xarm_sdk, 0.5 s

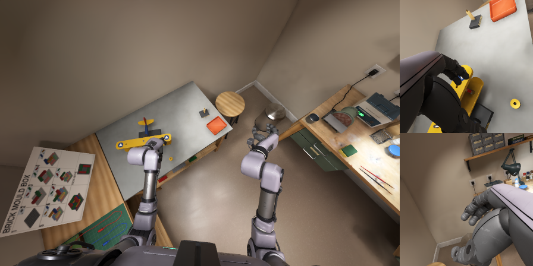R 485 -262 412, 83 7 -56, 22 -96 20, 46, tips 15 16 124, 23 77 126, 5 78 125, -14 78 122, -34 78 109. L 386 257 211, -8 14 -99, -95 29 12, 84, tips 15 2 124, 25 -96 125, 5 -96 125, -11 -40 66, -27 -38 60. Base. Camera 216 5 984, 36 3 -93, 8 -100 0
right.set_servo_cartesian([484.5, -262.1, 412.0, 160.2, -53.7, 29.0])
right.set_gripper_position(410)
right.move_thumb(15.1, 16.2, 124.1)
right.move_index(23.2, 77.2, 125.6)
right.move_middle(5.0, 77.7, 125.1)
right.move_ring(-13.5, 77.9, 121.8)
right.move_little(-34.5, 77.7, 109.4)
left.set_servo_cartesian([386.3, 257.3, 211.3, 173.1, 6.5, -107.6])
left.set_gripper_position(742)
left.move_thumb(15.0, 2.5, 124.1)
left.move_index(25.0, -96.5, 125.2)
left.move_middle(5.0, -96.2, 125.5)
left.move_ring(-11.3, -39.8, 65.7)
left.move_little(-27.1, -37.8, 59.6)
base.move(0.0, 0.0, 0.0)

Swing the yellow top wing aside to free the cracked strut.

right.set_servo_cartesian([484.4, -262.1, 412.0, 160.3, -53.7, 29.0])
right.set_gripper_position(411)
right.move_thumb(15.4, 15.8, 124.1)
right.move_index(23.6, 77.9, 125.8)
right.move_middle(5.0, 78.4, 125.4)
right.move_ring(-13.9, 77.9, 121.8)
right.move_little(-34.1, 77.6, 109.5)
left.set_servo_cartesian([427.5, 344.1, 205.3, 172.0, 36.2, -79.8])
left.set_gripper_position(744)
left.move_thumb(15.2, 2.5, 124.2)
left.move_index(25.0, -96.9, 125.1)
left.move_ring(-11.4, -39.9, 65.6)
left.move_little(-27.2, -37.5, 59.4)
base.move(0.0, 0.1, 0.0)
